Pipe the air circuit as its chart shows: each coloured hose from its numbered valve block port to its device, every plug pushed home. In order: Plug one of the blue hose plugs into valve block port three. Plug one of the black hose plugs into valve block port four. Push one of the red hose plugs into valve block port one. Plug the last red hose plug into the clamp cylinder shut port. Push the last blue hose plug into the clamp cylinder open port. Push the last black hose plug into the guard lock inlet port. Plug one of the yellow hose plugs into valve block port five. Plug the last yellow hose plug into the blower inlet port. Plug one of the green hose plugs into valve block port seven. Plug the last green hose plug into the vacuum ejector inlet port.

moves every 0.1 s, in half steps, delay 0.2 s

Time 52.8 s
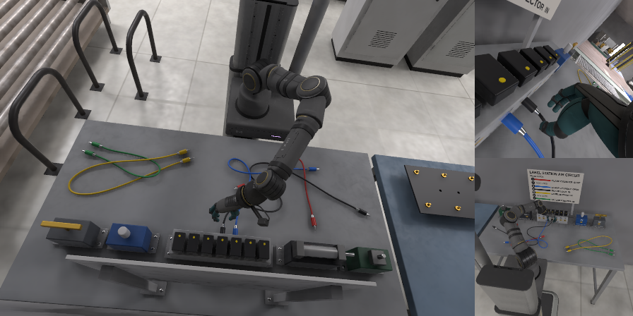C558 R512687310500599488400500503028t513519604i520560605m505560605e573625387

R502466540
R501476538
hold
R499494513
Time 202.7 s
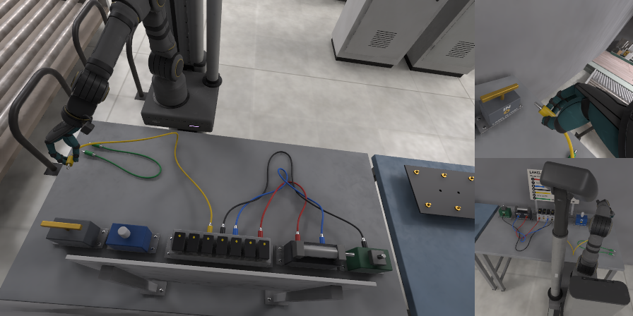C558 R406652335507594465402500481010t514528604i521551605m506551605e450589432

Rt501519493
hold
hold
hold
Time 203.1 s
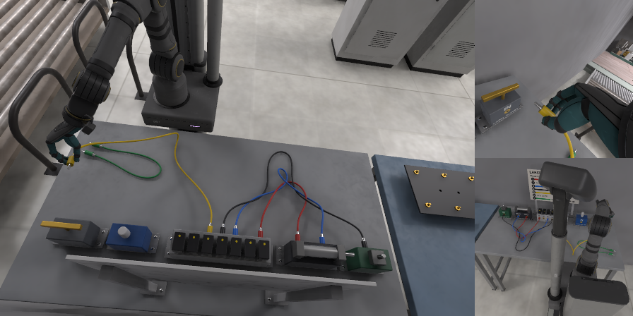C558 R406652335506594465402500481010t513528604i521551605m506551605e450589432

R499512497502502501500
R499528493506506501500
R497556486511512500500
R497582477514518502500
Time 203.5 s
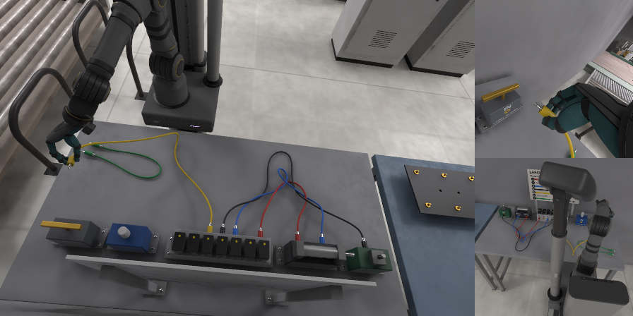C558 R406653335506594466402500481010t513528604i521551605m506551605e450589431

R497604472519522502500
R496616470523526503500
R494622469523526501500
R494620469522526501500
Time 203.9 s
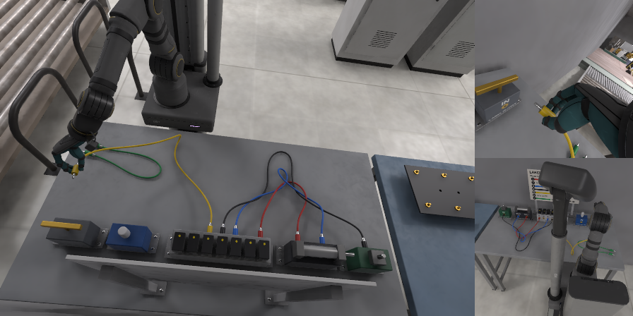C558 R406666332503596473400500491010t513528604i521551605m506551605e447593418

R493610465517522501500
R494596463513516501500
R496570468508510501500
R498544475
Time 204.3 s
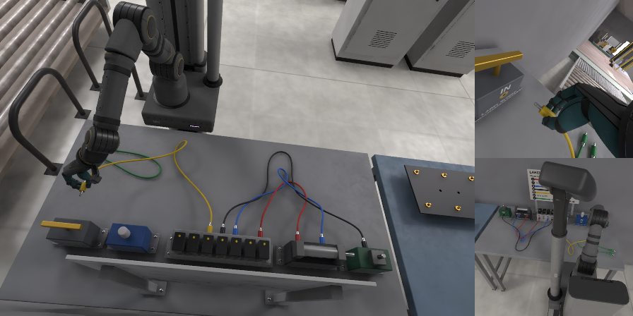C558 R405684327500599484400500504010t513528604i521551605m506551605e445602402

R497522486
R498510490
hold
R500502496
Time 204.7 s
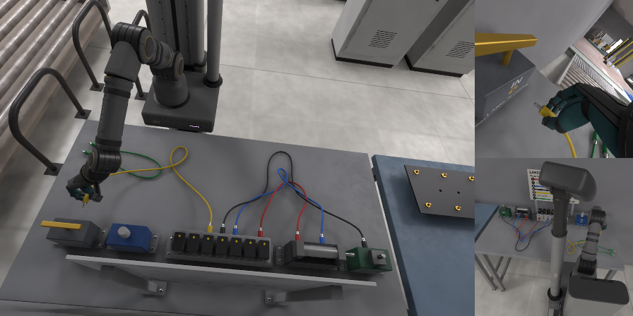C558 R404691324499599487400500508010t513528604i521551605m506551605e444606397

hold
hold
hold
hold
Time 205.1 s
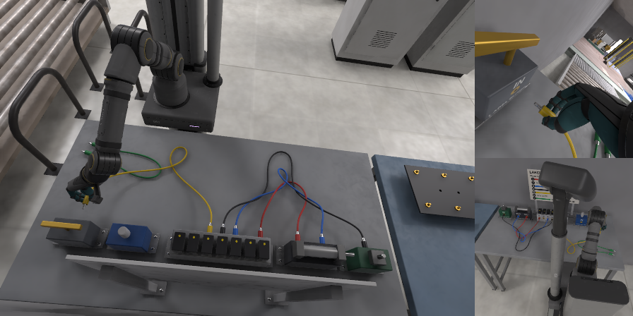C558 R404692323499599487400500508010t513528604i521551605m506551605e444606396

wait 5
R498500495
R498502488
R499504476
R499506467
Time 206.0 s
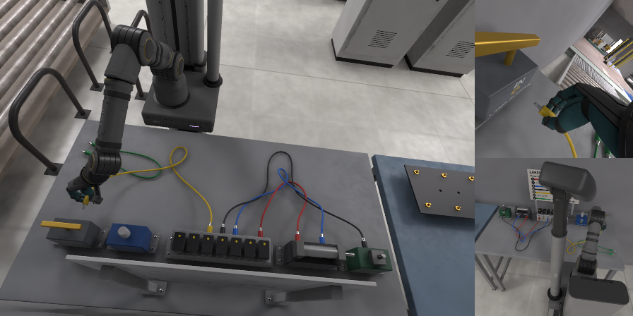C558 R404692323499599487400500508010t513528604i521551605m506551605e444607396

R499506462498500499500
R499506462
R498504469
R498502473
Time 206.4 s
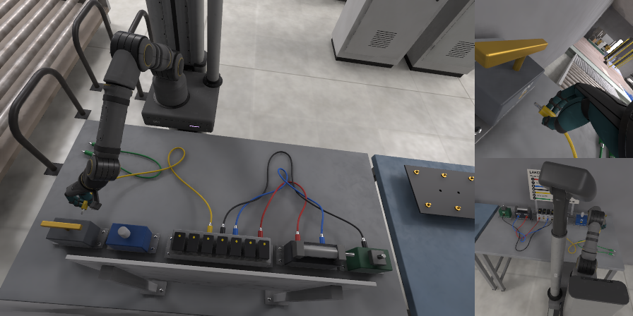C558 R404693318499599487400500508010t513528604i521551605m506551605e444610393

R499500478
R497498481
R497498486
R498500490
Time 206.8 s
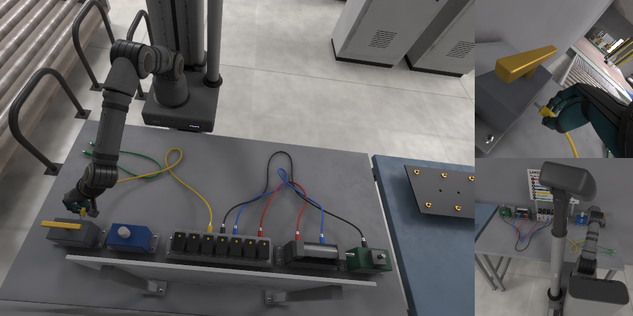C558 R404693313499599486400500508010t513528604i521551605m506551605e443613390

hold
hold
hold
hold
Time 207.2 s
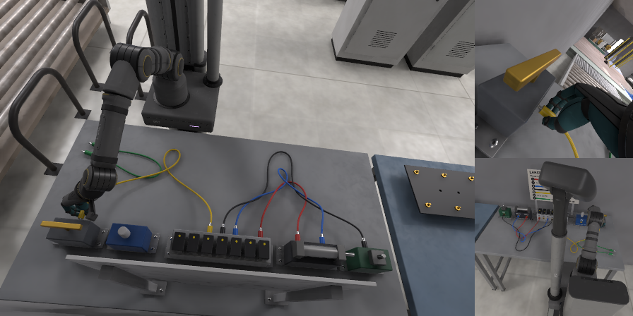C558 R404693312499599486400500508010t513528604i521551605m506551605e443614389

R499500497t502526488i497487495m498487493
R500500496t503527488i497486495
hold
R498500495t503527487
R499500493
R499500491
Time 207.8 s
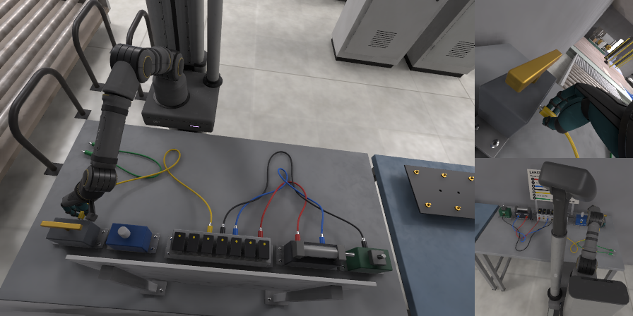C558 R404693312499599486400500508010t512528604i520550605m504551604e443615389

R501500487
R503500484
R503502482
R505502483
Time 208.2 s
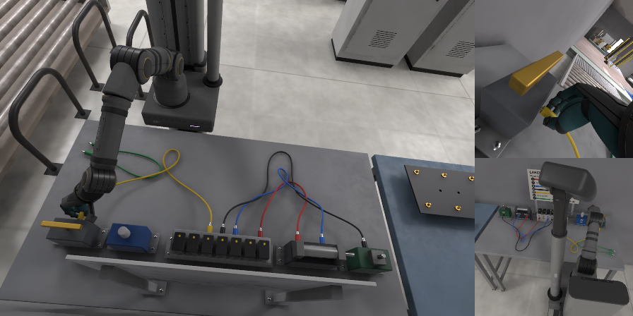C558 R404693310499599486400500508010t511529604i520551605m504551605e443616388

R509502484
R509500484
Rt506526488i497485493
R504500486
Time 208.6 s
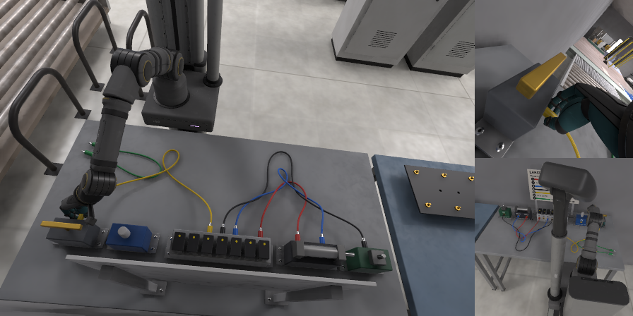C558 R404693309499599486400500508010t510529604i520551606m504551605e443617387

R502500486
R499500487
R500500485
R503500484
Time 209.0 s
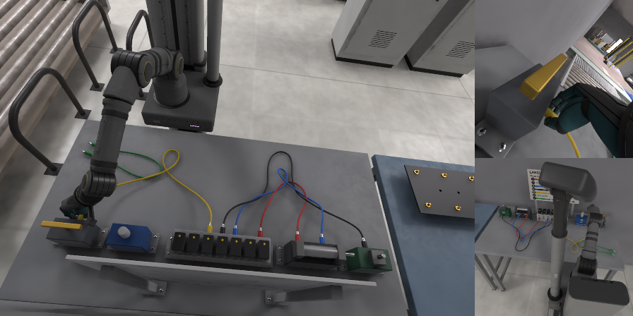C558 R404693309499599487400500508010t509529604i518551605m503551605e443618387

hold
hold
hold
R502500494
R503500499
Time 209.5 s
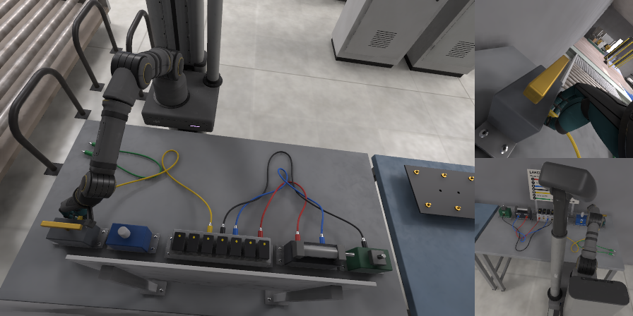C558 R404693308499599486400500508010t510529604i518551605m503551605e443619386

R500500504
R499500506
R499500506
hold
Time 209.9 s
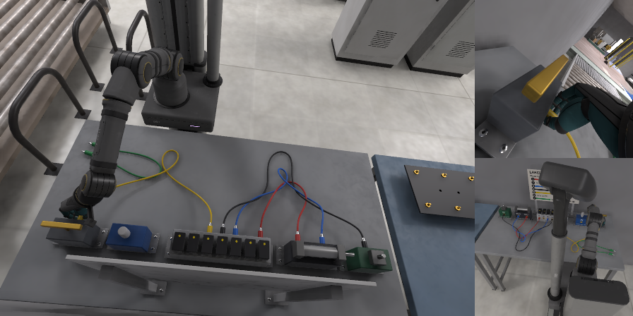C558 R404693308499599486400500508010t511529604i518551605m504551604e443617387

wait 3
Rt502514495i500491497m501493497
R499500502t499500500i500499500m500499500
R500500500t500499500i500501500m500501500
Rt500499500i499502500m499502500
R501500503t500499500i499502500m499502500
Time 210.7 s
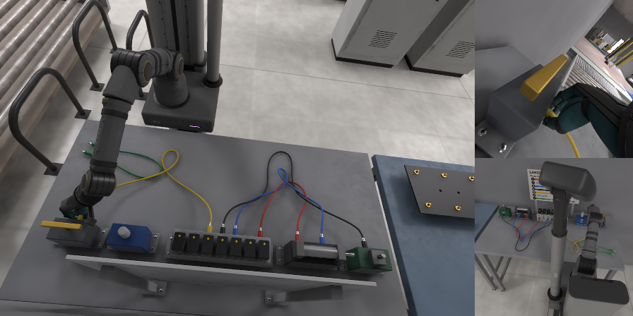C558 R404693309499599486400500508012t512527604i519552605m504552605e443617388

R499498506t500498500i499503500m499503500
R499492517t500492500i500507500m500507500
R502488527t501492500i501506500m501506500
R501484538i501503500
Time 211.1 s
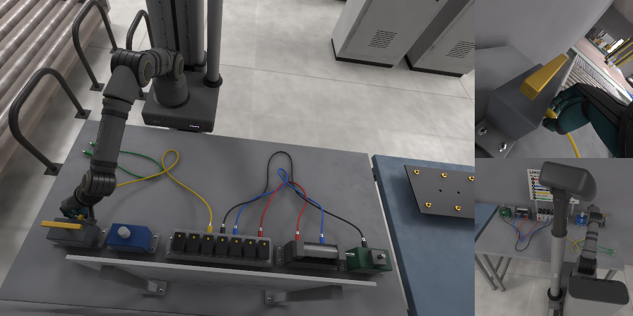C558 R404693309499599486400500508017t512525604i518555605m503555605e443616388

R502482540m501501500
R501486533i501500500m501500500
R501490522
R501494513
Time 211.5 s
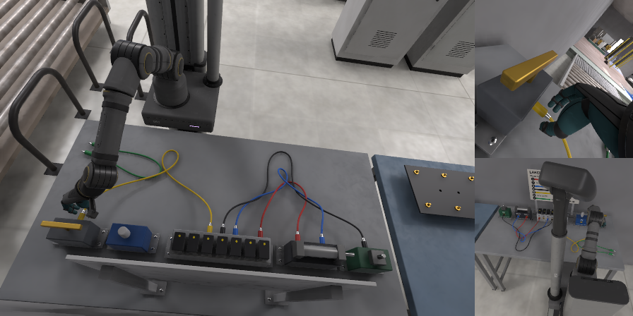C558 R404691314499599486400500508029t512518604i519560605m505560605e444611392

R501496509
R499496506
hold
R498498504
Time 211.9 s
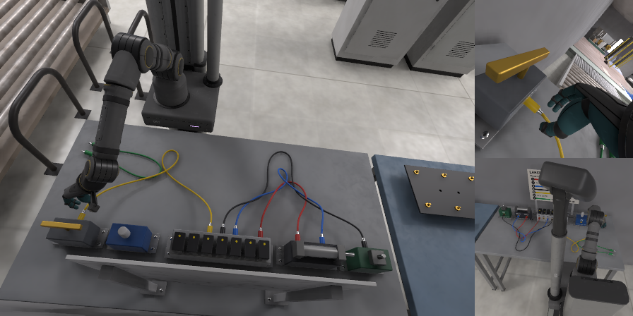C558 R405690317499599486400500508029t512518604i520560605m505560605e444609394

hold
hold
hold
hold
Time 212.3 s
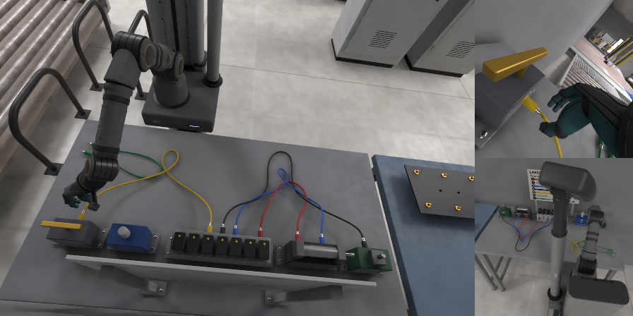C558 R404690317499599486400500508029t512518604i520560605m505560605e444609394

hold
R500492500e491498505
R499482502e492492509
R498468510500496500500
R494460519503490499500
R488460532504478500500
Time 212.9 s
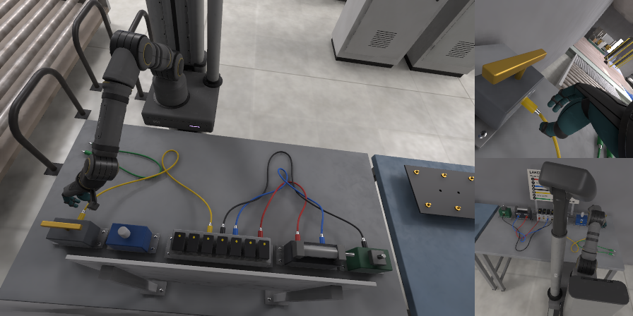C558 R404688318499599486400500507029t512518604i520560605m505560605e443608395

R483464545507468499500
R479470554509460499500
R477476560508456501500
R476480561510454502500
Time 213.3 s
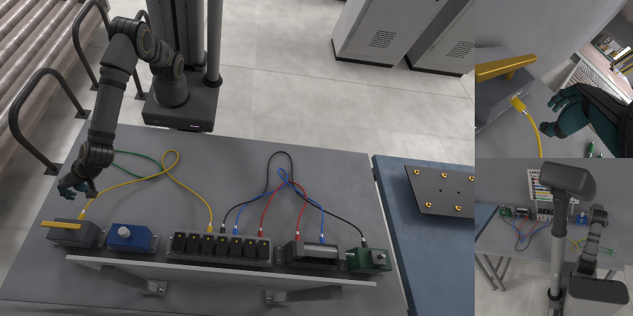C558 R402682324501599489400500493029t512518604i520560605m505560605e443601403

R476482561510452502500
R476486561510452502500
R476490561509452504500
R478496562509452504500
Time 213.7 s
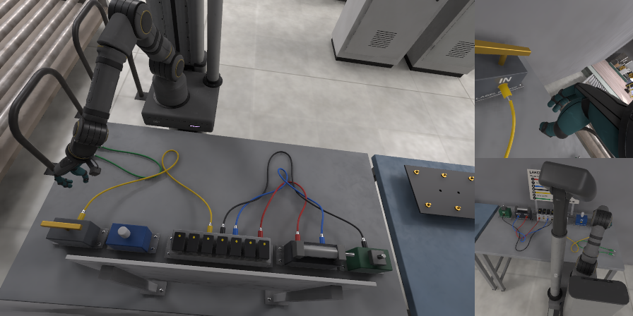C558 R399679334502600494405500468029t512518604i520560605m505560605e442595413

R476498561507452503500
R478500562507454503500
R476500561507454505500
R478500562508452506500
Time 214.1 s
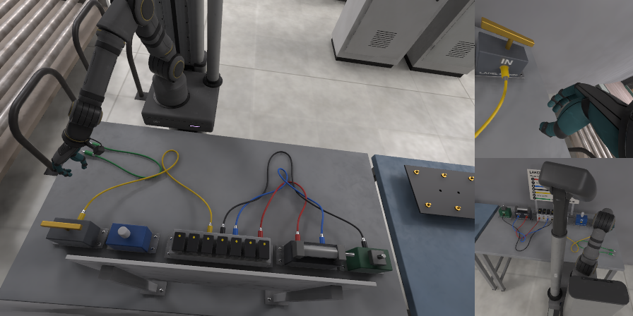C558 R395678343501600499417500444029t512518604i520560605m505560605e443592422

R478500560508452506500
R476502561508452508500
R476504561506452507500
R476512561505452509500
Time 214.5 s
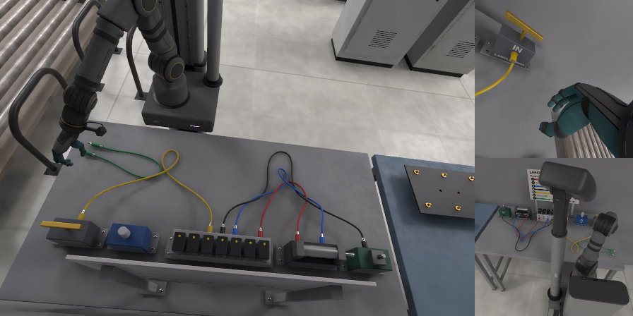C558 R392679353498600503434501425029t512518604i520560605m505560605e444590429

R476516561505452509500
R476522561504452511500
R475526559504454511500
R479534550502458510500
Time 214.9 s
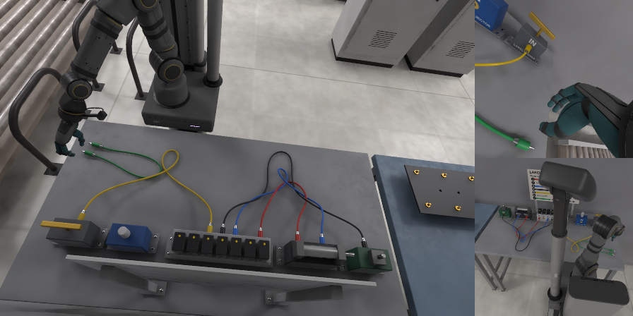C558 R388681363493600505455501411029t512518604i520560605m505560605e444589433

R483542540501466507500
R489540526500476504500
R494536515
R498524506
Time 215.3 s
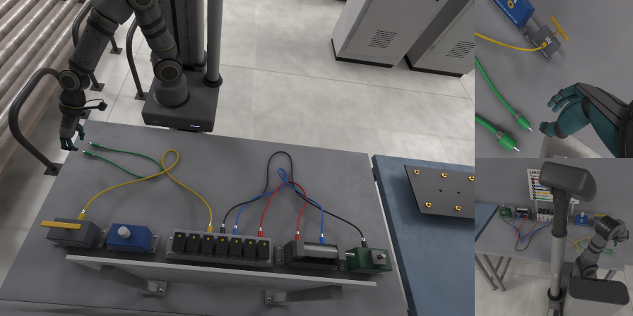C558 R385687371488599504473500404029t512518604i520560605m505560605e441590434

hold
hold
hold
hold
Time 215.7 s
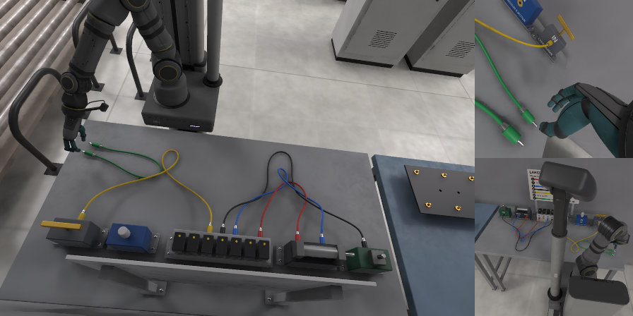C558 R385690371487599503475500403029t512518604i520560605m505560605e438590434

hold
R503508499500502500500t500501500i500499500m500499500
R505516498500504500500t501507499i499496499m500497499
R512530497500508500500t500502500i500497500m500499500
R518542494500510500500t500504500i500497500m500498500
R518548494500510500500t501513497i499493499m500494499
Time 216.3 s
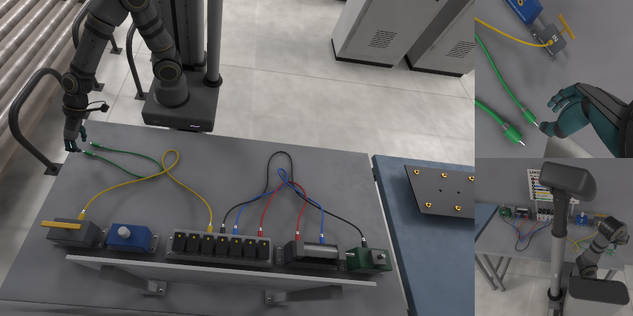C558 R385691371487599503474500403024t513521604i520558605m505558604e437591433

R514548497t500500501i500499500m500500501
R510544498t500497501i500502500m500500501
R504538500
R502528501502502501500
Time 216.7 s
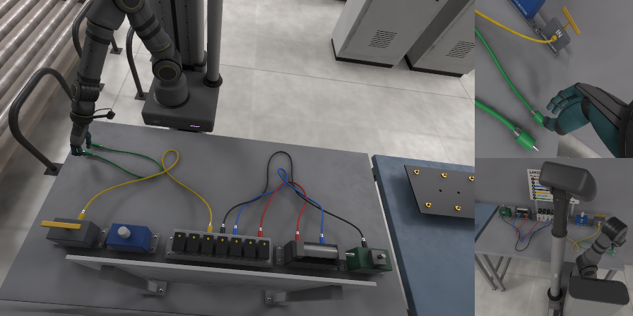C558 R388698371488599504470500405016t513527604i519554605m505556605e432592432

R500520500
hold
hold
hold
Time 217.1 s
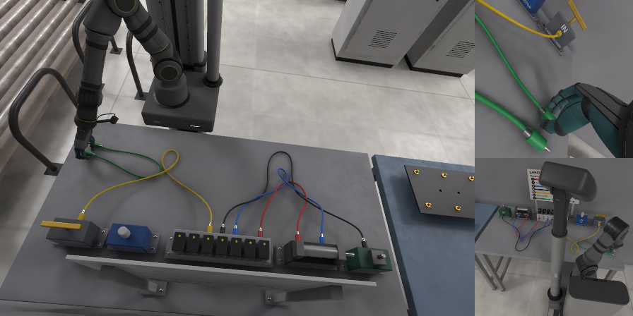C558 R388703371488599504469500405022t513523605i520557605m505557605e430593429

R498502499500500500500
Ri501500501
hold
Rt500503500i501499501m500497500
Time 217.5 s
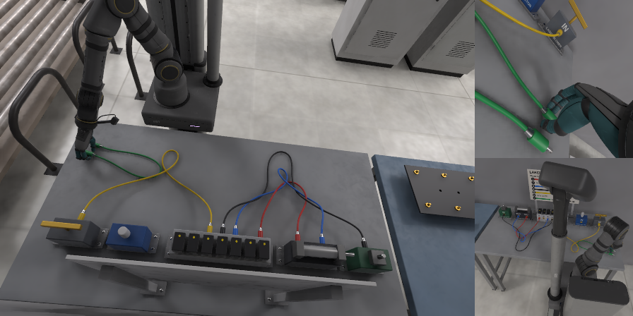C558 R388703371487599504469500405021t513522605i520556605m505556605e430593429

R500502500t500505500i500495500m500495500
Rt500505500i500494500m500495500
Rt500505500i500493500m500495500
Rt499500500i500493500m500499500
Rt500504499i499497499m500498499
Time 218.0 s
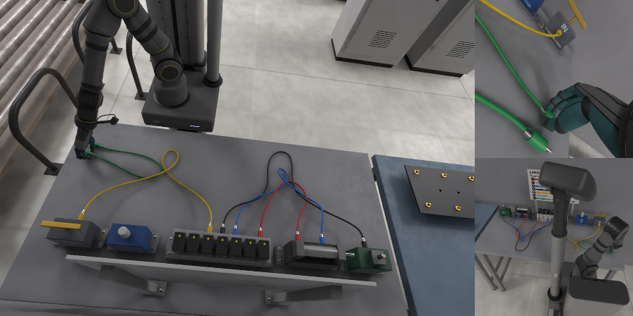C558 R388703370487599504469500405014t513526605i520552606m505552606e430593429

Rt501513496i499494497m500494497
Rt502520493i498491496m500491496
Rt503521492i498490496m499490496
Rt502521492
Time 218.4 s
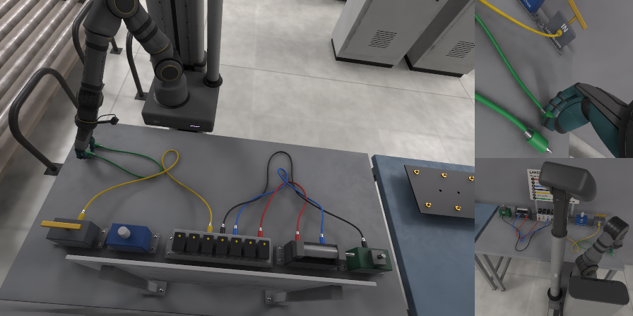C558 R388703370487599504469500405011t513527605i520550605m506551605e430593429

hold
Ri499489496
hold
hold
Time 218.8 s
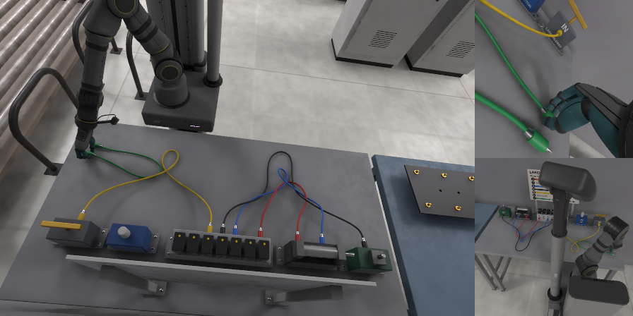C558 R388703370487599504469500405010t513528604i520550605m504551605e430593429

hold
R500494500e497500512
R500486500
R503470499500496500500
